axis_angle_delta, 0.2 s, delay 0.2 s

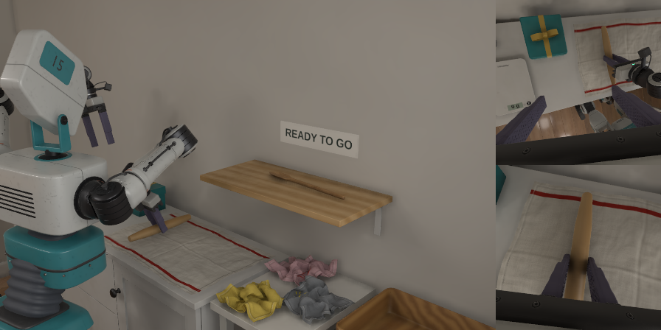R 494 6 76, 42 -6 -91, -18 -98 -2, 33. L 484 260 369, 2 -27 -96, -26 -93 26, 128. Base. Camera -827 -1206 839, 81 51 -29, 53 -85 -1

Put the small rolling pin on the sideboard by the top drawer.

right position: 0.0 0.0 -0.9; rotation: 0.60 -0.63 -0.50 0.1; gripper: 2.3
left position: 0.0 0.0 0.0
base: 0.0 0.0 0.0
